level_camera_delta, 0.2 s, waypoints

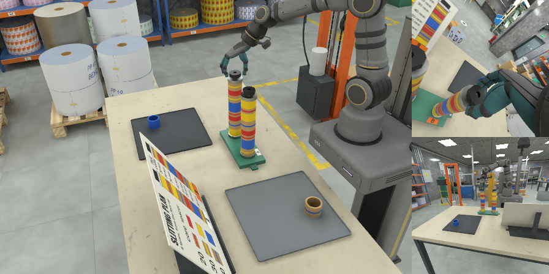R 73 578 1165, 2 100 1, -100 2 -1, 49, tips 13 9 105, 18 70 105, 3 70 106. Base. Camera 1646, -3 59 81, 100 5 0

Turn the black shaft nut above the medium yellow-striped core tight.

R497499499498388501490t500505500i500495500m500494499 B500499500
